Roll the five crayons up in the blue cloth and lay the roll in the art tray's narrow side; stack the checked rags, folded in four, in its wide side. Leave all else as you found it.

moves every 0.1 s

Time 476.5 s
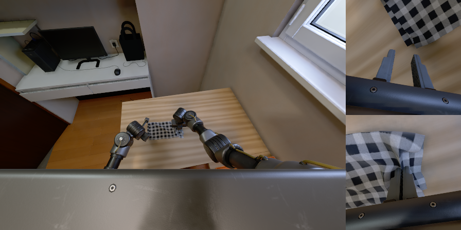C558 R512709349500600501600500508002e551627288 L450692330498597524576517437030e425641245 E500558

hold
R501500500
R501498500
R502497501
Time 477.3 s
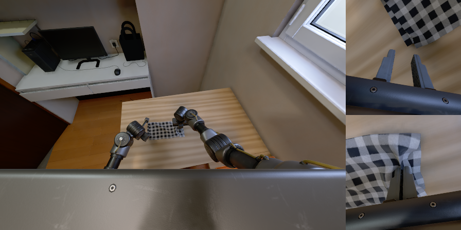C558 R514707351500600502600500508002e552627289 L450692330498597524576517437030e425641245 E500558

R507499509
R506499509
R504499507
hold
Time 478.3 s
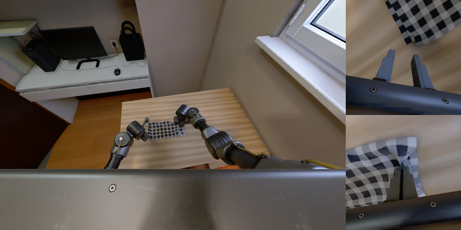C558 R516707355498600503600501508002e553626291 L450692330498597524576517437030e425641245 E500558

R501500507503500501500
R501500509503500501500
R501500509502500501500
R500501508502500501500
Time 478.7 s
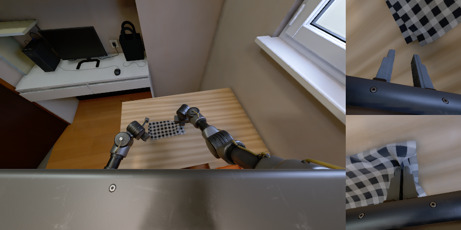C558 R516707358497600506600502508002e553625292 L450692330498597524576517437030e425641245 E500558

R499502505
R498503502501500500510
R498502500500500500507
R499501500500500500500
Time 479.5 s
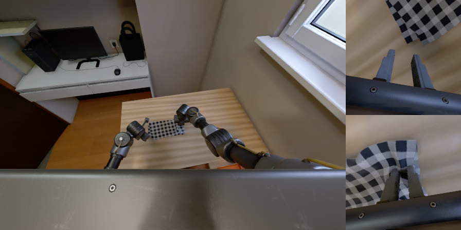C558 R516708359497600507600503508015e553624294 L450692330498597524576517437030e425641245 E500558

hold
R500499500500500500508
hold
R500499499500500500508
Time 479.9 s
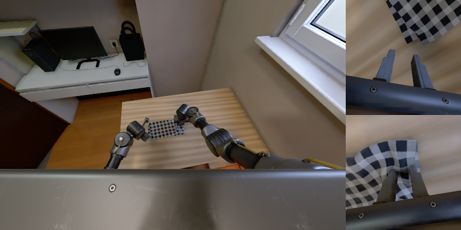C558 R516708359497600507600503508030e553624294 L450692330498597524576517437030e425641245 E500558

R500497497
R501493496499500500507e504503498
R501489494e504504498
R501487494498500499507e502504495
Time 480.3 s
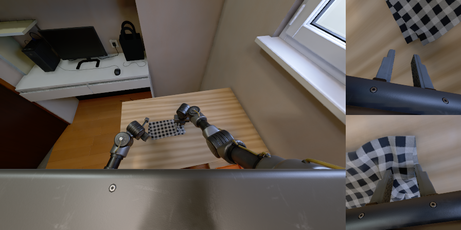C558 R516705358497600507600503508038e554625293 L450692330498597524576517437030e425641245 E500558

R501488494e500504494
R500490496498500499500
hold
hold
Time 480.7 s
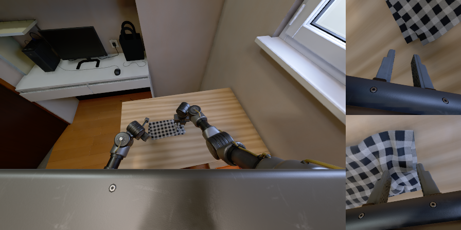C558 R516701356498600504600502508045e554626291 L450692330498597524576517437030e425641245 E500558

R500500500
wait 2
L503502500498498499496
L507505499496496499500
L513509499494494499500
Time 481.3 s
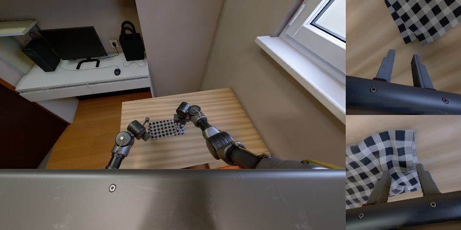C558 R516701356498600504600502508045e554626291 L452693330498598522578515439026e427642246 E500558

R501500500 L517511499493494499496
L520514500493493498500
L520516499493492498496
L519516499493492498500
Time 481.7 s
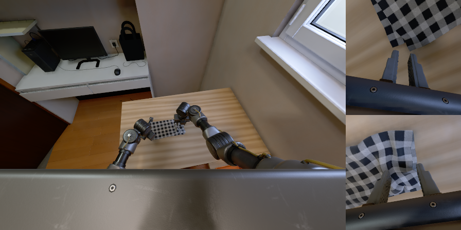C558 R516701356498600504600502508045e554626291 L459698329499599512584508446018e433641251 E500558

L515515499493493498496
L511515499494494499500
L508514499496494499496
L506513500497495500500
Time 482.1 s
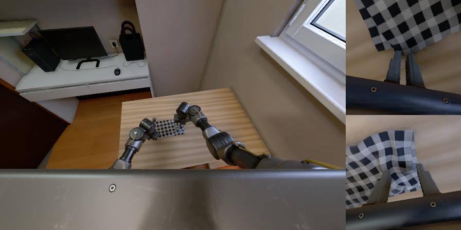C558 R516701356498600504600502508045e554626291 L464705329500600503589502454010e437641255 E500558

L504511500498496500497
L502509500
L500507499499499499497
L499504500
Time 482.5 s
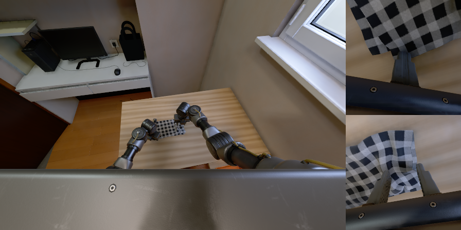C558 R516701356498600504600502508045e554626291 L465708329500600501590501457000e438640257 E500558

L500503500500500500500
L499502500
L498502500
L496502499
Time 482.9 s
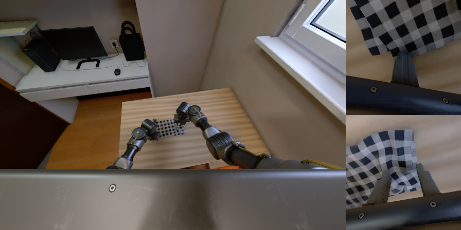C558 R516701356498600504600502508045e554626291 L465709329500600501590501457000e438640258 E500558

L494502499
L492502499
L490502498
L490502498
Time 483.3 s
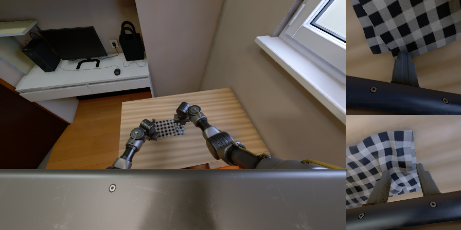C558 R516701356498600504600502508045e554626291 L462709329500600501590500457000e437641257 E500558

L490502498
L491502498
L491502498
L492502498
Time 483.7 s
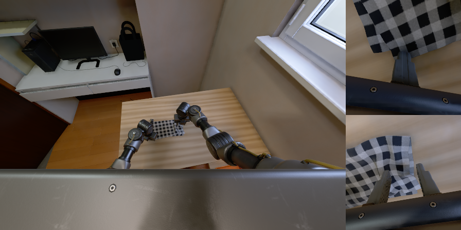C558 R516701356498600504600502508045e554626291 L459709328500600501590500457000e436641256 E500558

L493501498
L495497499
L496492499
L498489499
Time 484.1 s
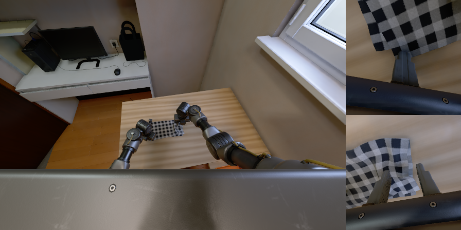C558 R516701356498600504600502508045e554626291 L458708328500600501590500457000e436641254 E500558

L499488499
L500492499
hold
hold
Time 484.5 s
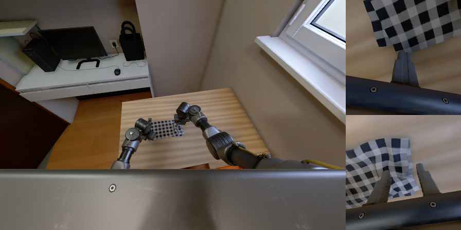C558 R516701356498600504600502508045e554626291 L457704328500600501590501457000e437641254 E500558

hold
R499501500 L499497500501499500509
R498502499499500500500 L499492500503499499514
R496504498498500500500 L498487500504499499500
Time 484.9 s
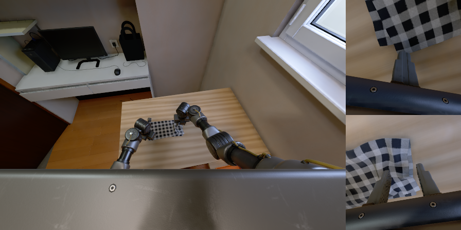C558 R516702356498600504600502508045e553626291 L457703328500600502591501458000e437641252 E500558

R496505498497500500500 L497483501504499499520
R496506499497500500500 L495481501505498499500
R497505500498500500500 L494479501506497498512
R498505499 L492477500508496498500
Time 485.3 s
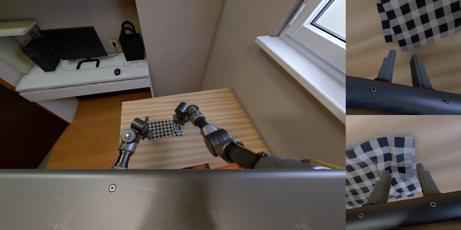C558 R514704355498600500600502508045e551624294 L455695328502600510592502460032e438642248 E500558

R499505499 L489476500509494498513
R499504499500500500500 L484474500511492498500
R499504500 L481472500513491497512
R499504500 L479472500514491497500
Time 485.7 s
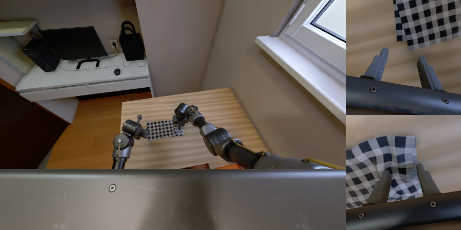C558 R514706355498600499600502508045e550623295 L449685328504597525595504470057e437642239 E500558

R499503500 L481474500513491498513
R499503499 L485480500511492498500
L489486500509494498500
L494493500505497499500
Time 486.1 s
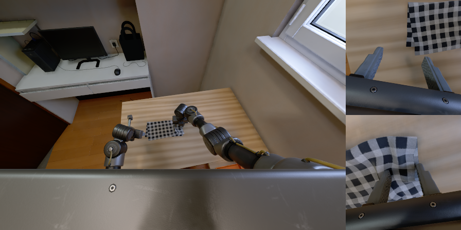C558 R514707355498600500600502508045e550622295 L443676328503591540598504481070e436642231 E500558

hold
hold
hold
hold
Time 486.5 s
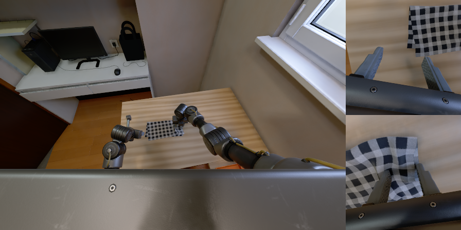C558 R514707355498600500600502508045e550623295 L442676328503591542598505482070e435642230 E500558

R500501500
R500502500
R500503500
R500504500
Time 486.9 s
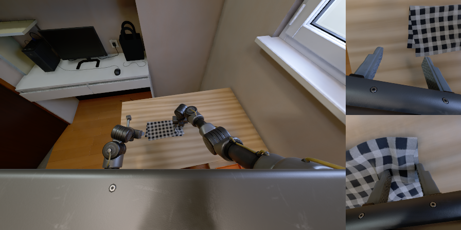C558 R514708355498600500600502508045e550622295 L442676328503591542598505482070e435642230 E500558

R500503500
R500502500
hold
R500502499
hold
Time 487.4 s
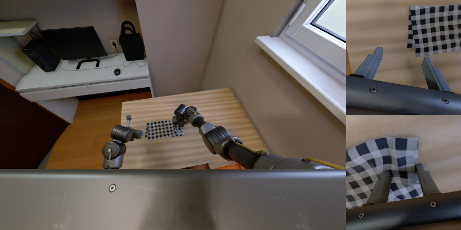C558 R513709355498600500600502508045e549622296 L442676328503591542598505482070e435642230 E500558

hold
hold
R500502500500500500497
R500502499500500500496
hold
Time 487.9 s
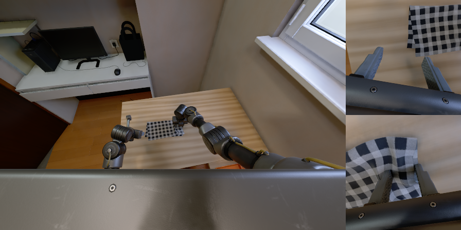C558 R513709355498600500600502508042e549622296 L442676328503591542598505482070e435642230 E500558

R500502499499500500503
hold
hold
R500502499500500501497
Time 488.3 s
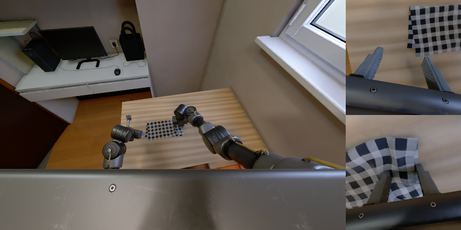C558 R513709355499600499600501508045e549621296 L442676328503591542598505482070e435642230 E500558

hold
hold
hold
R499502499
R499502499500500500497
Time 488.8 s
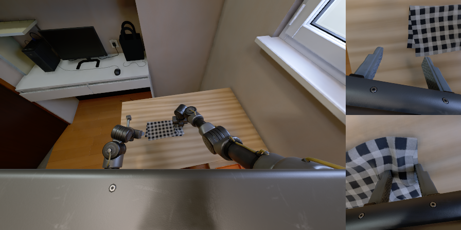C558 R513709355498600500600502508042e549622296 L442676328503591542598505482070e435642230 E500558

R499502499500500500508
R498502499500500500497
hold
R497502499
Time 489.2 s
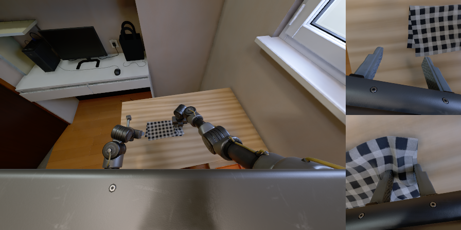C558 R513709355499600500600501508036e549622296 L442676328503591542598505482070e435642230 E500558

R498502500499500501497
R498502500
R498502500500500500497
hold
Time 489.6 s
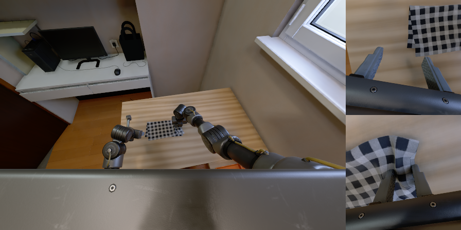C558 R512709355499600499600502508031e548621297 L442676328503591542598505482070e435642230 E500558

R498502499
R498502499
R498502499500500501496
hold
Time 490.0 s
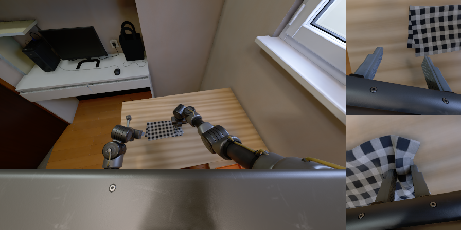C558 R511709355499600500600502508027e548621296 L442676328503591542598505482070e435642230 E500558

hold
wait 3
R499502500500500500497
hold
hold
